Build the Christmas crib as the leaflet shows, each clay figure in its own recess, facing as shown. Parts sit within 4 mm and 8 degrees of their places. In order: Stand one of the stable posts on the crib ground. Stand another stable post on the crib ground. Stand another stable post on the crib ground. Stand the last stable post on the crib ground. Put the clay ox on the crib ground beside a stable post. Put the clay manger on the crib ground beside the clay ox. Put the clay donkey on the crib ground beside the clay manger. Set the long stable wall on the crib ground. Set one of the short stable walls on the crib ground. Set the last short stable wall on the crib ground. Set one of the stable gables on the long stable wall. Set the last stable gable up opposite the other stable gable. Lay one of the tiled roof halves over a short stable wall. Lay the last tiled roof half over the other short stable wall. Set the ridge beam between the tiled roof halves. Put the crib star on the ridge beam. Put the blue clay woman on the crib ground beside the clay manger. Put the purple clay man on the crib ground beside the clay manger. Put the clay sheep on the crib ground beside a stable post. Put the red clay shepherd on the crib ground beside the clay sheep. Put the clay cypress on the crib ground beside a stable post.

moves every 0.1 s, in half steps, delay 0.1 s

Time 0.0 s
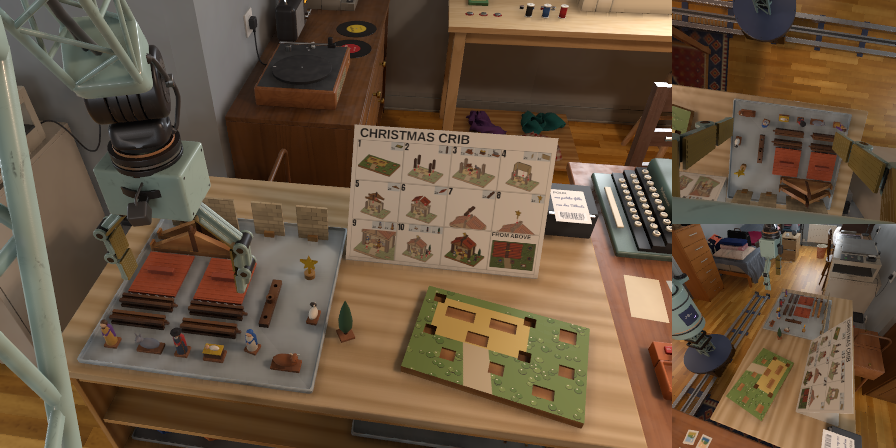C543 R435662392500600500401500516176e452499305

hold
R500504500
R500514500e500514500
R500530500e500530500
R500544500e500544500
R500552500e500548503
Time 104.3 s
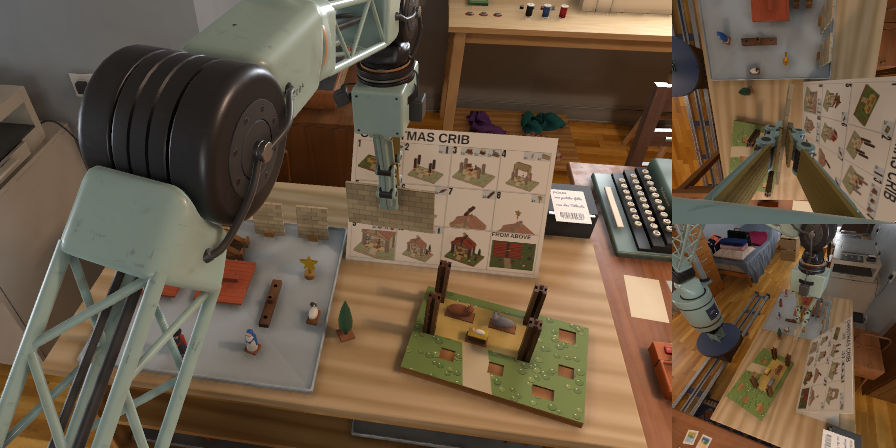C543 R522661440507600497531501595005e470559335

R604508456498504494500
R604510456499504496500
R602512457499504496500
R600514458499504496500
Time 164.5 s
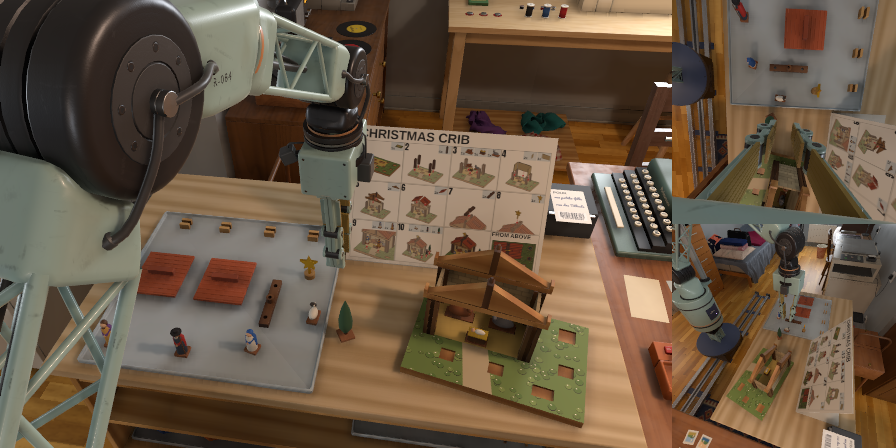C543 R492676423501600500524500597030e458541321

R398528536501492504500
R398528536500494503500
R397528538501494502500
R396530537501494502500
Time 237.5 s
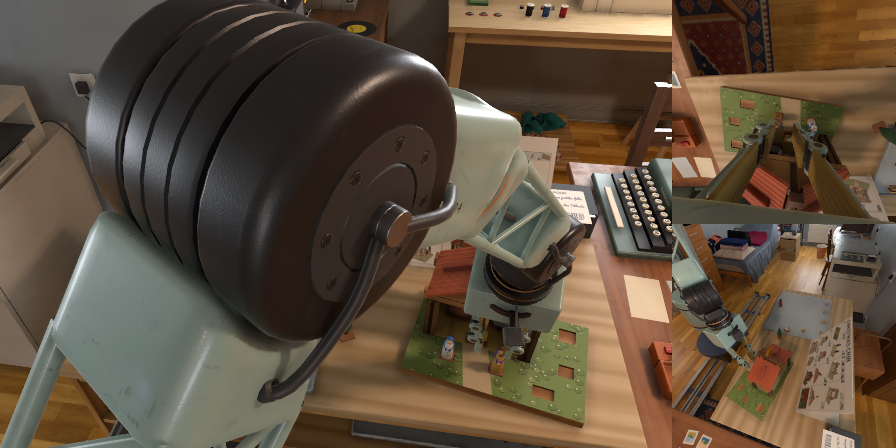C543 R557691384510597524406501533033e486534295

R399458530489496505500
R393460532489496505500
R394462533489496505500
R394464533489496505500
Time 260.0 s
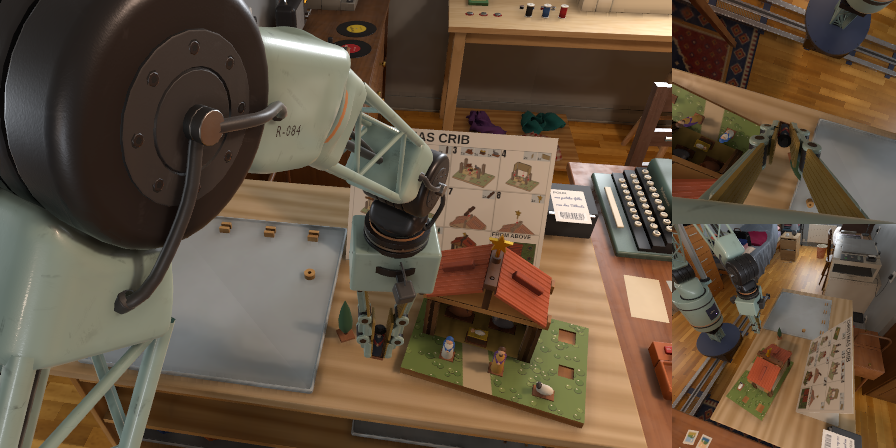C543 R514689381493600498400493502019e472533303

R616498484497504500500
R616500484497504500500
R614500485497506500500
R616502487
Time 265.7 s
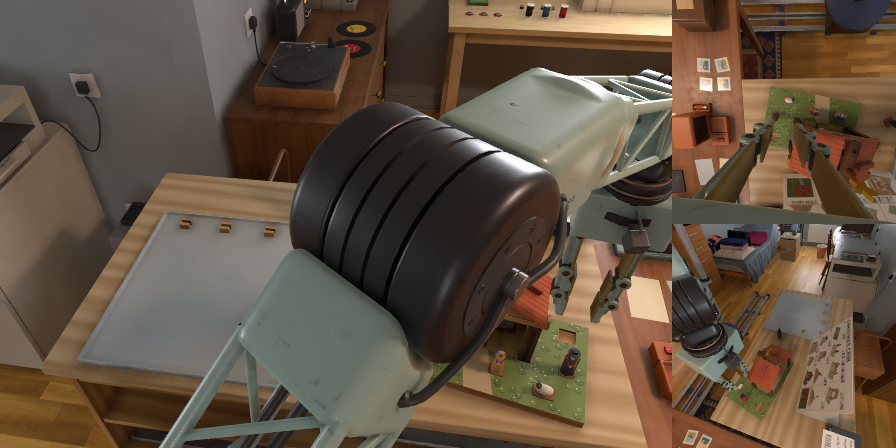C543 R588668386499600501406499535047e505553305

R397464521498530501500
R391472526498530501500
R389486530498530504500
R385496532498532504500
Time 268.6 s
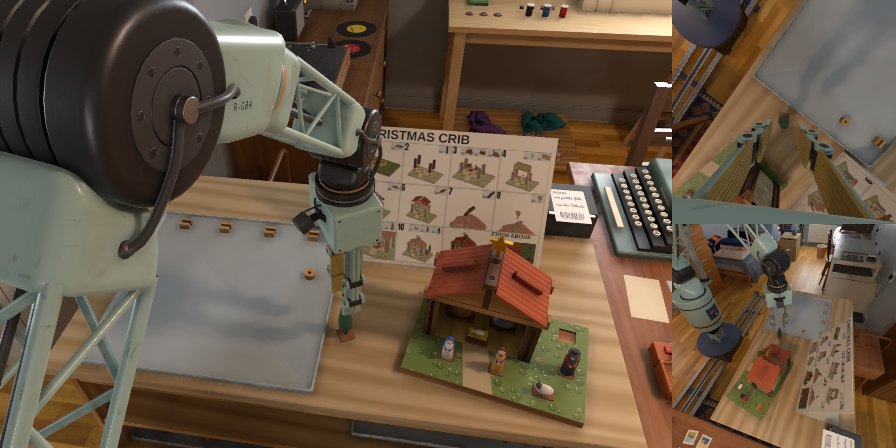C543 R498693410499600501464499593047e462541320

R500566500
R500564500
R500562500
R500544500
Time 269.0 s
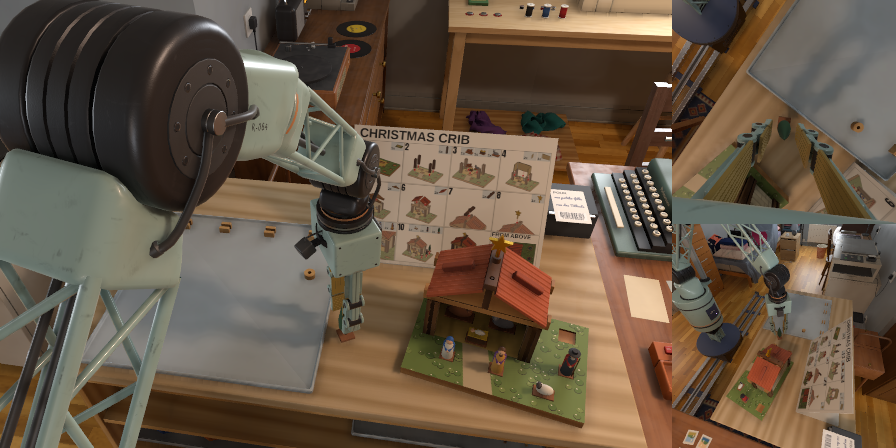C543 R498707410499600500464500593047e464547325

R500530500
R500514500
R500508500
R500504500
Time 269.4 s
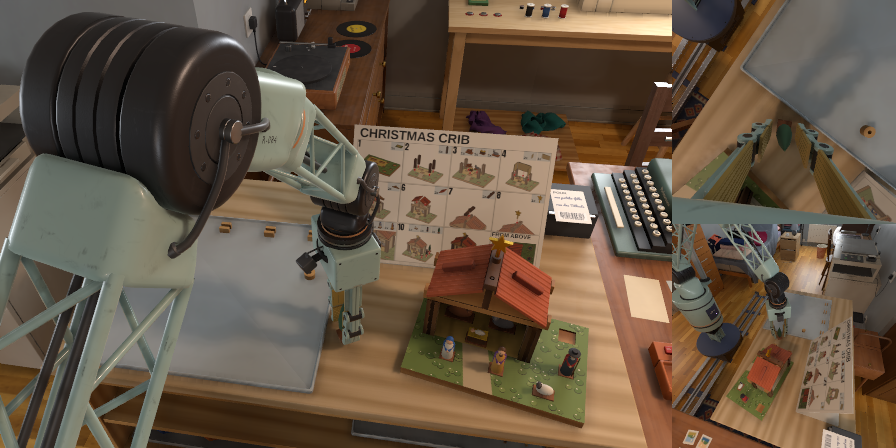C543 R498714410499600501464499593047e465550328

R500502500500500500460
R500502500500500500460
R500500500500500500460
hold
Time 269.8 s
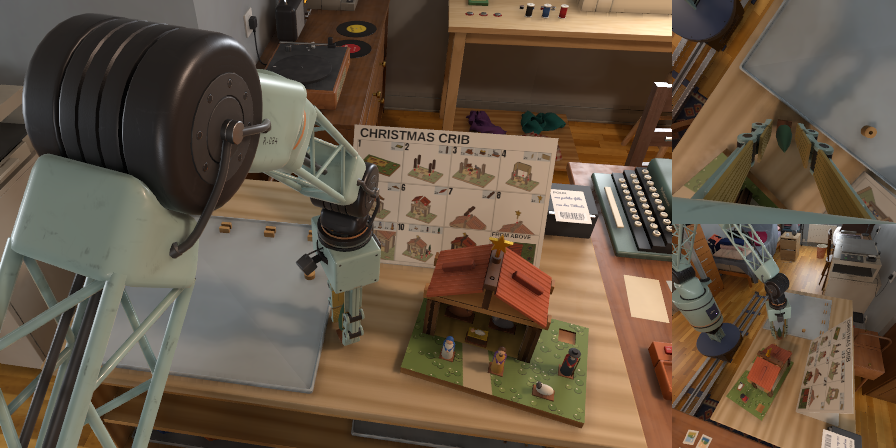C543 R498714410500600501464499593044e465550329

R500500500500500500462
hold
R500498500
R500492500
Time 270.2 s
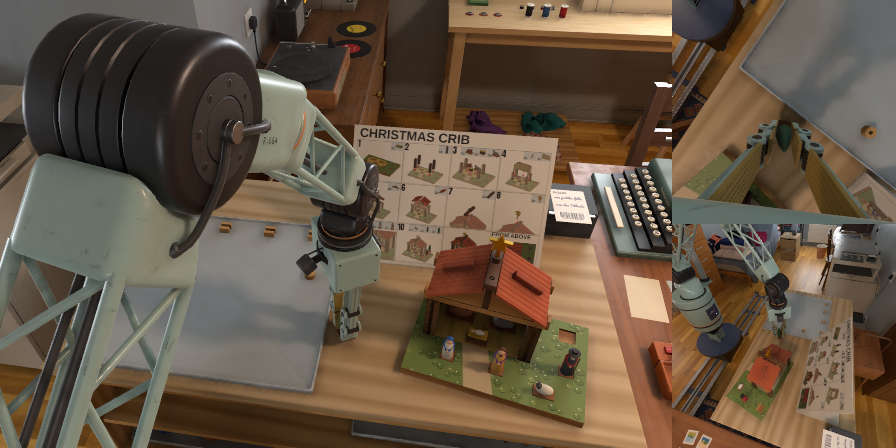C543 R498714410500600501464499593025e465550329

R500484500
R500472500
R500466500
R499468498
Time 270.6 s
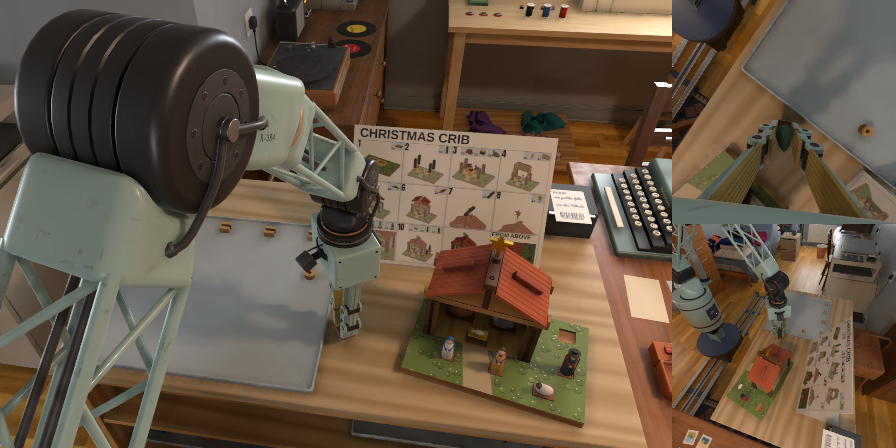C543 R498711410500600501464499593025e465549327

R500478500
R500488500
hold
hold
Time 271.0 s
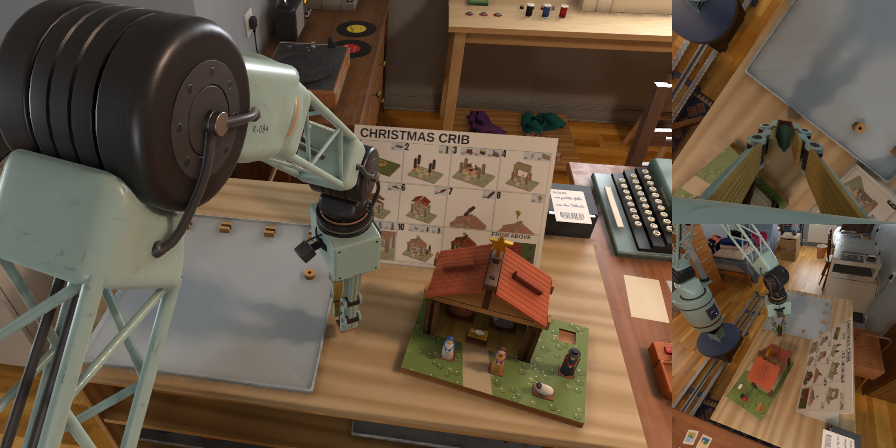C543 R498706410500600501464499593025e464546325

hold
R502484499
R505468497
R516452488
R531446481499504498500
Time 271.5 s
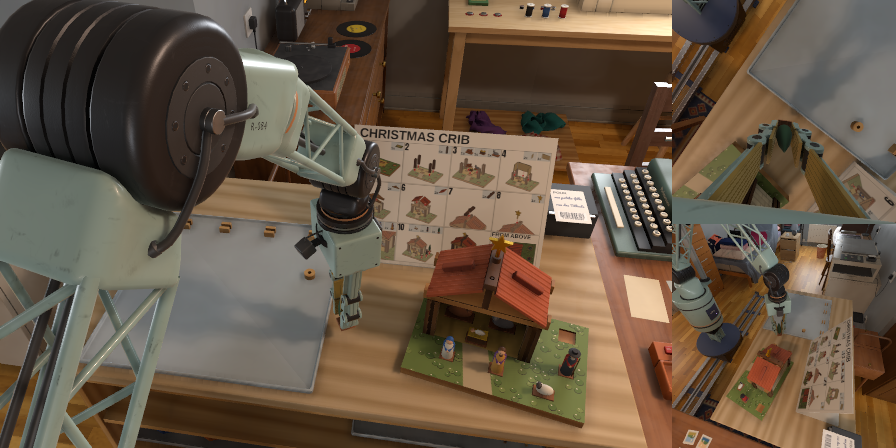C543 R498703410500600501464499593025e464545324

R550442470499508498500
R564440459499512498500
R577444453500514500500
R583448448500516497500
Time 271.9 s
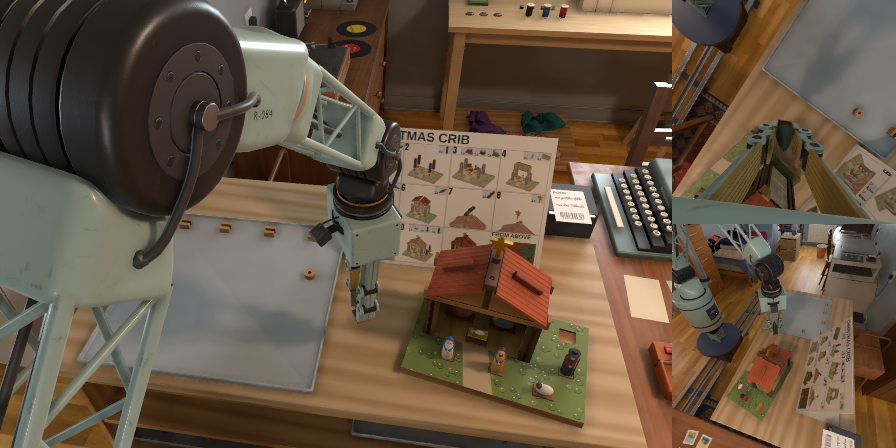C543 R507692404501600501469499595025e466539316

R589454449500516497500
R589456452499516496500
R593460454499516496500
R594460456499516496500
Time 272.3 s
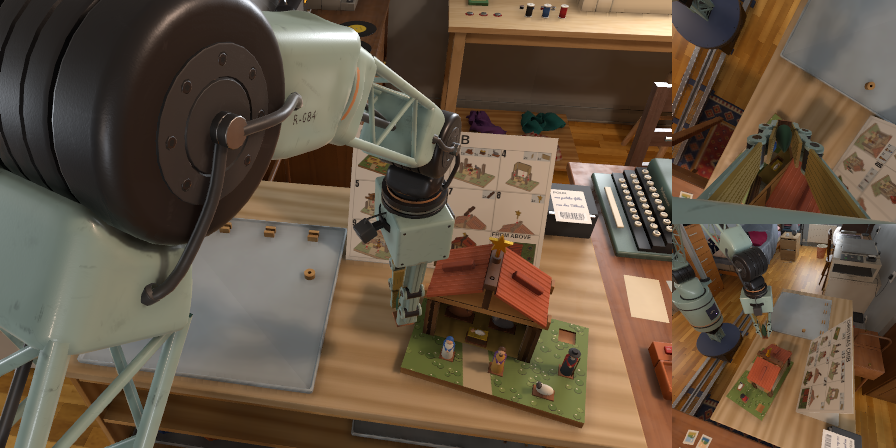C543 R525682394501600502480498598025e472535306

R598462458499518496500
R598462465499518496500
R602462474499516496500
R603464483499516496500
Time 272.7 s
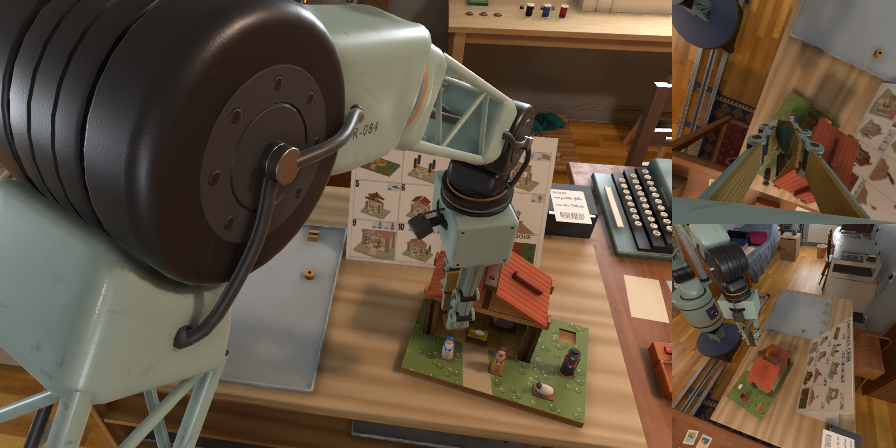C543 R545673385503600503492497600025e480534299

R606470494502516496500
R607476505502518496500
R605486521501516494500
R606498535501516494500
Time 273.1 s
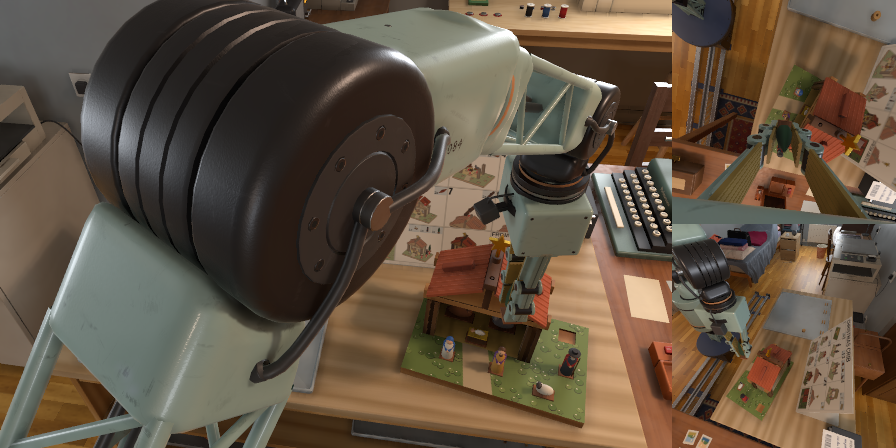C543 R569666384504600503506497600025e494541300

R600512547503516493500
R593528552505516494500
R581544553505516494500
R571556552505516494500
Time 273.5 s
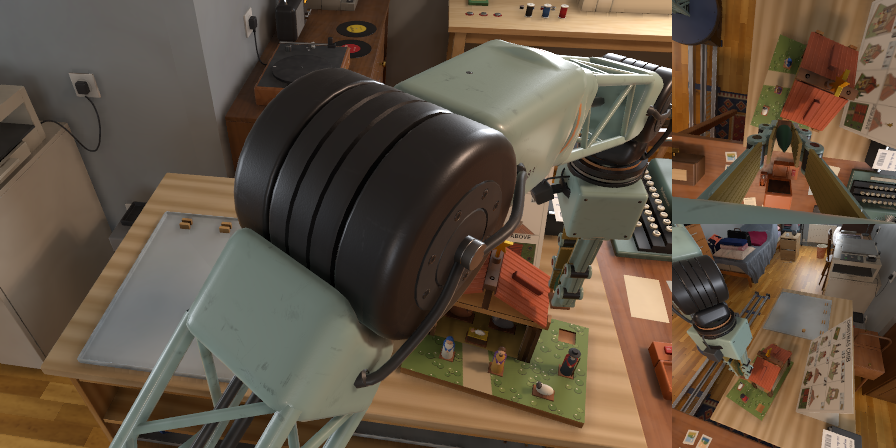C543 R587668392505600503515497599025e504553307

R559572549505516494500
R549586541505516494500
R535598532505514494500
R525602524504512495500
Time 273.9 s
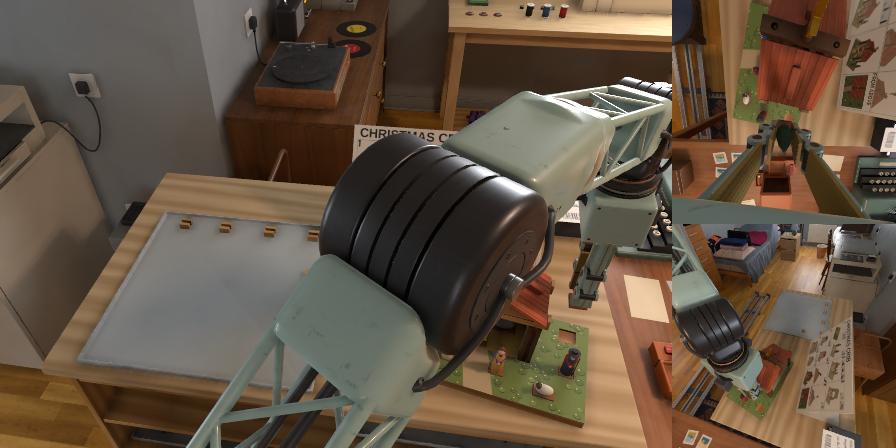C543 R600681401507600503527495596025e514570315

R514600517504508495500
R507588510503506498500
R501568504
R498548504
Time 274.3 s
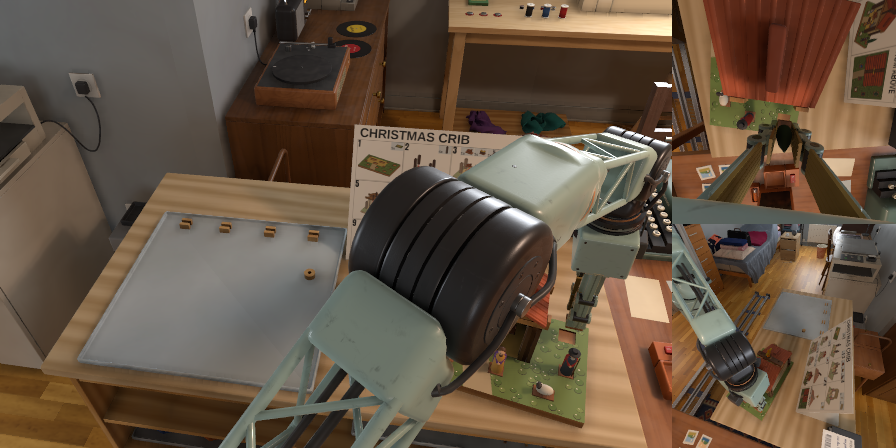C543 R604703404509600504534493594025e519581321

R497524502
R498508501
hold
hold
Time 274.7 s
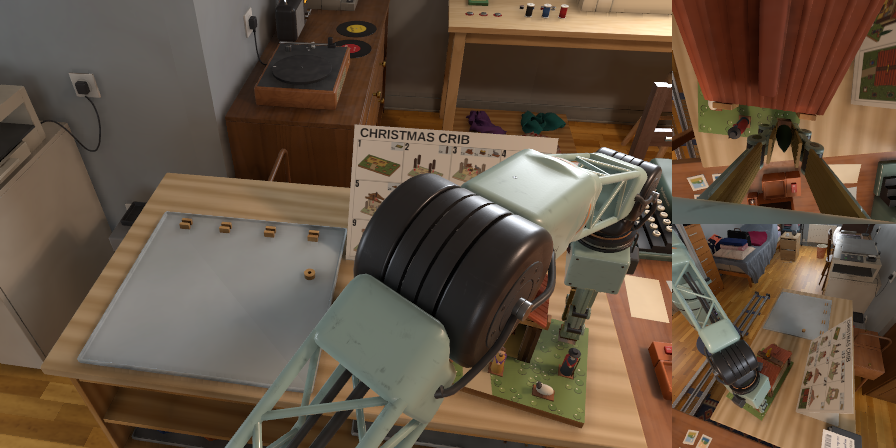C543 R604708405509599505534492594025e519581321

hold
R500504500
R500510500
R500512500
R500512500
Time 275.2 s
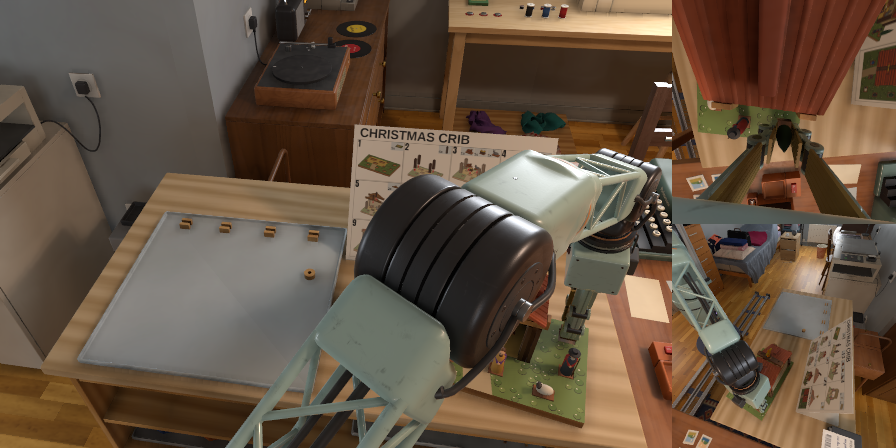C543 R604708405509599505534492594025e519582321

R499508498
R496506498
hold
R494504499
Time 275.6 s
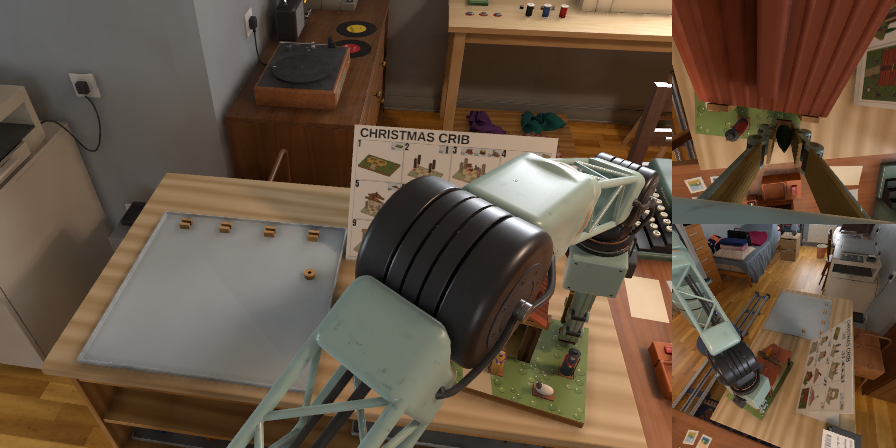C543 R603710404509599505534492594025e519582321

R497504500498500504500
R500502500497500510500
R504506502493500515500
R507508503493500515500
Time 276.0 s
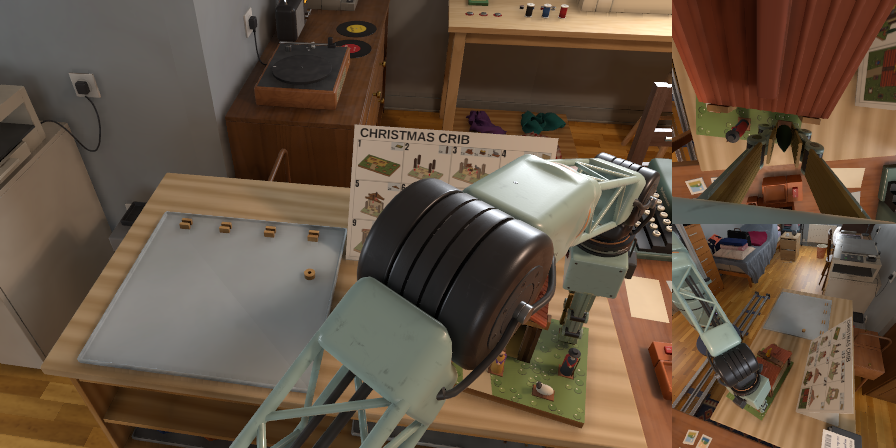C543 R603710404505600503534496594025e522588323

R505508504496500508500
R503506500
hold
R500506500502502499500
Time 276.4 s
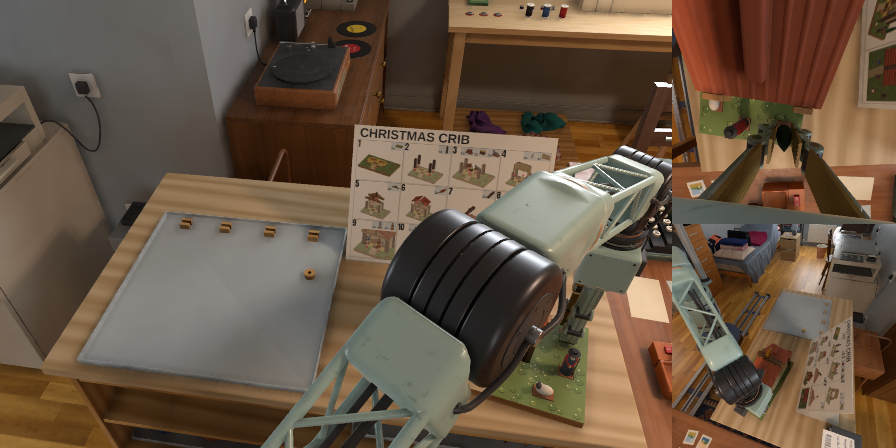C543 R604711405499600500534500594025e525594324

hold
R500500500500500500500
hold
hold
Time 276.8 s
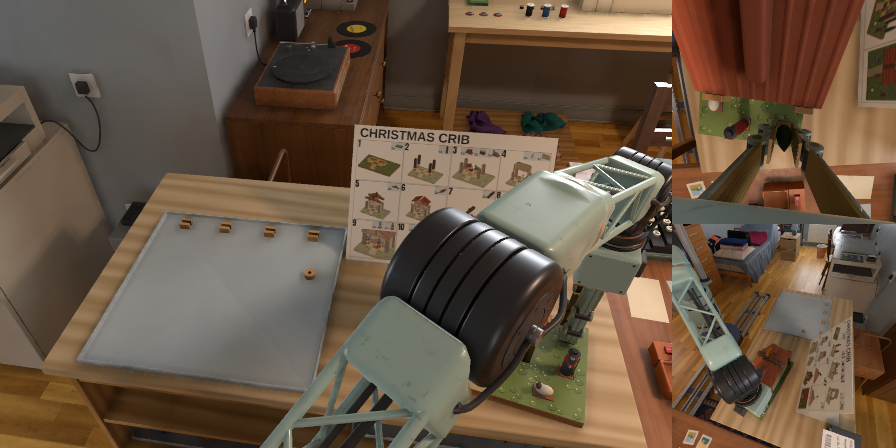C543 R604711405499600500534500594025e525593324

hold
hold
R500500500500500500515
hold
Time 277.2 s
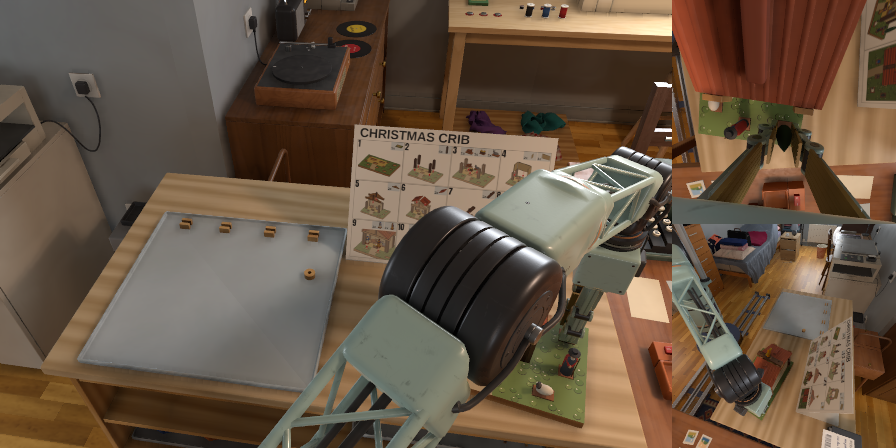C543 R604711405500600500534500594025e525593324

hold
hold
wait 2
R500492500
R502476499
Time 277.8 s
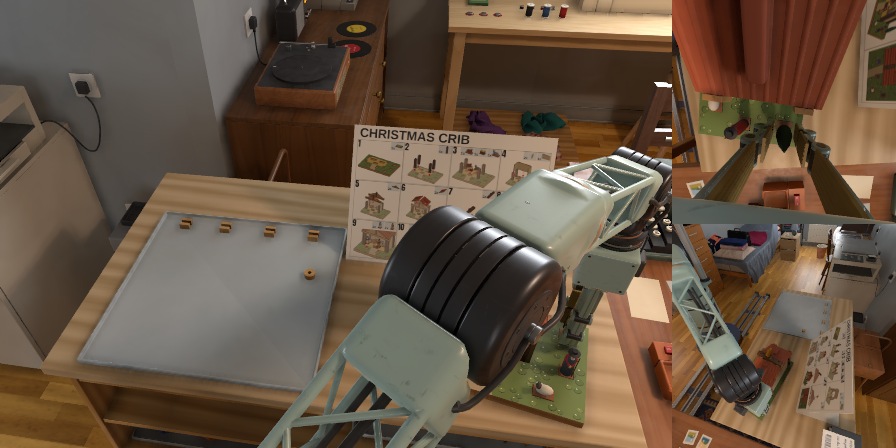C543 R604711405500600500534500594040e524592324

R502452499
R502430499
R501418502
R500412500
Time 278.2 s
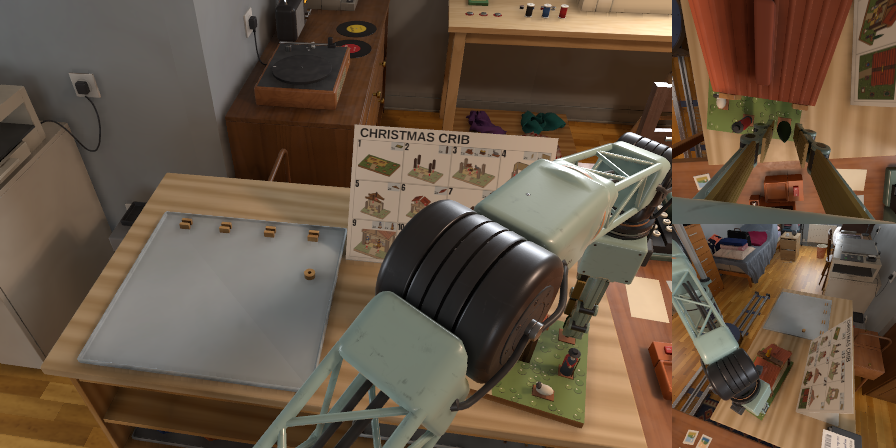C543 R604702405500600501534499594040e523589323

R500422500
R503436498
R512452496
R523462491
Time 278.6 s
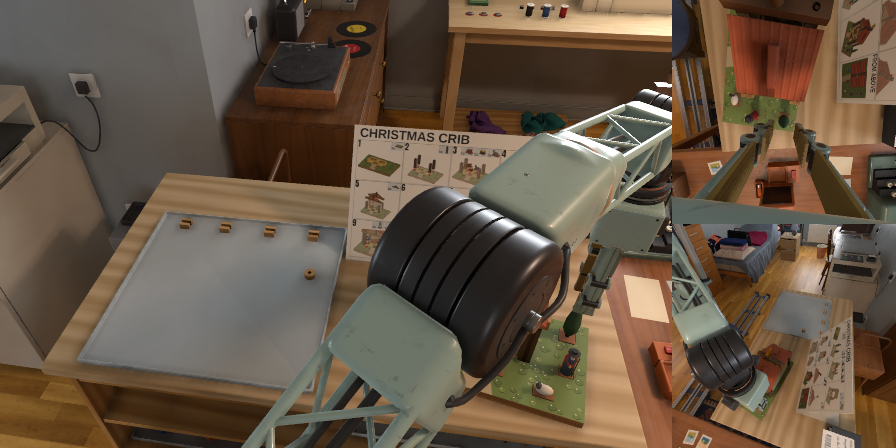C543 R605686405500600501534499594040e522585321

R529468489500500503540
R529472489500500503540
R521476492500500500540
R512478496500500500540
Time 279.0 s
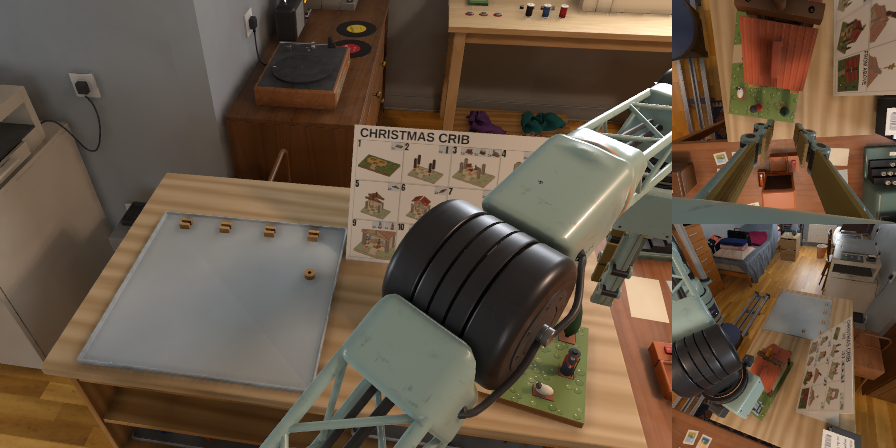C543 R610678402499600501534500594048e526589320

R506480498500500500535
hold
R499498498
hold
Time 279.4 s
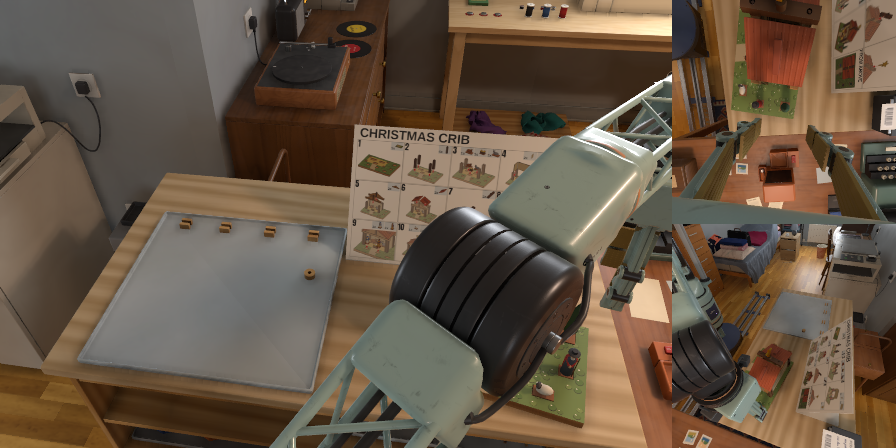C543 R612675402499600501534499594089e526589320

hold
hold
hold
hold
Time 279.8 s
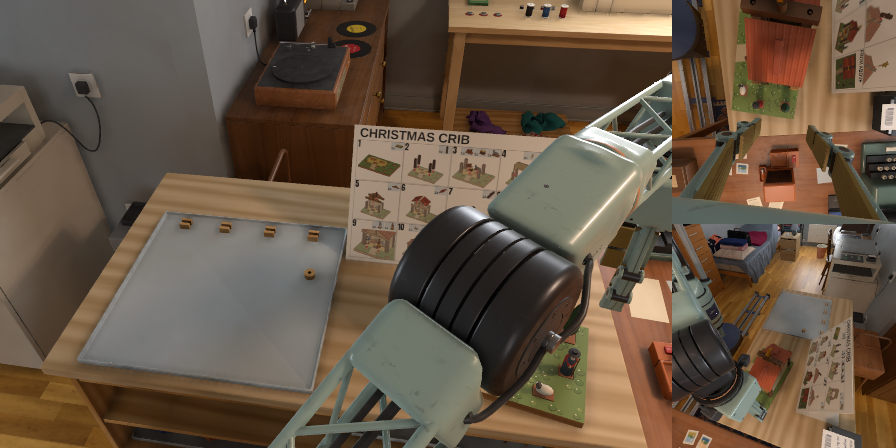C543 R611675402499600501534499594089e526589320

hold
hold
hold
hold
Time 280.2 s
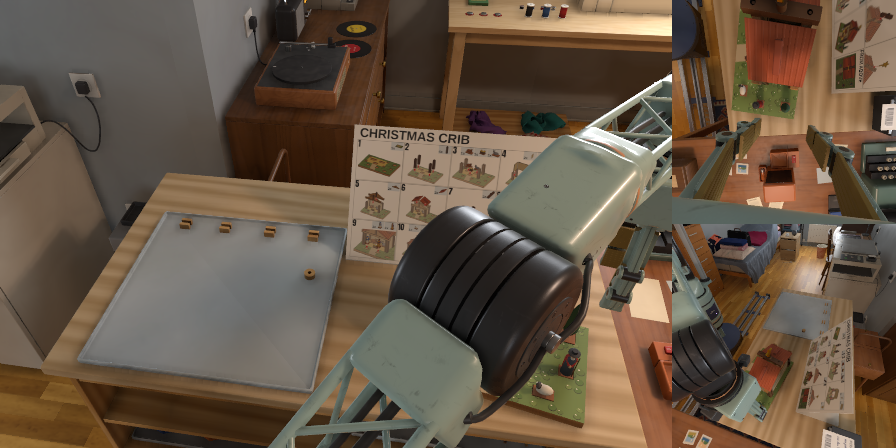C543 R611675402499600501534500594089e526589320

hold
hold
hold
hold
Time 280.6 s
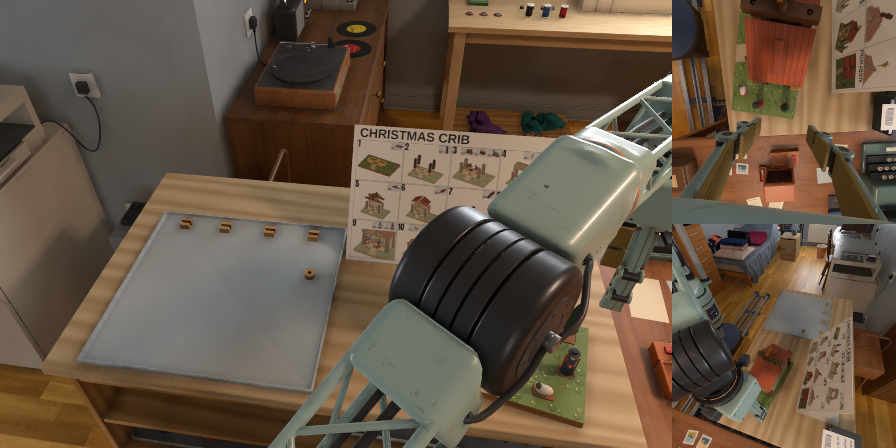C543 R611675402499600501534500594089e526589320

done
